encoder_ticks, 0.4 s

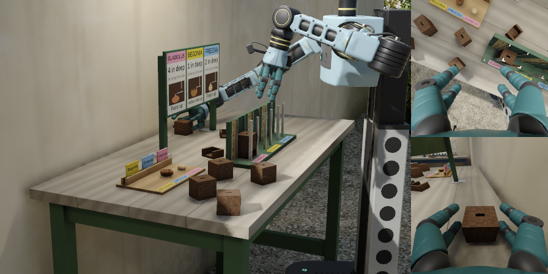R joints 50 38 -75 63 -17 32 162, 626 -107 44, 50 82 -27, 85 -52 0, 68, tips 19 -42 131, 19 42 131, -19 42 131, -19 -42 131. L joints 117 103 -97 136 -89 95 -57, 353 370 238, 26 0 -97, 0 -100 0, 69, tips 19 43 132, 19 -43 131, -19 -43 131, -19 43 131. Torso joints 708. Base. Camera 473 1998 498, 3 -97 -24, -100 -3 0
2622,2481,1194,2763,1858,2414,3893,68,19,-42,131,19,42,131,-19,42,131,-19,-42,131,3375,3222,940,3594,1033,3127,1401,69,19,43,132,19,-43,131,-19,-43,131,-19,43,131,708,0,0,2048

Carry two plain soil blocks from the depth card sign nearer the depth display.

2607,2460,1203,2726,1863,2429,3869,68,19,-42,131,19,43,131,-19,43,131,-19,-43,131,3375,3223,940,3594,1033,3127,1400,70,19,43,132,19,-43,131,-19,-43,131,-19,43,131,708,0,0,2048
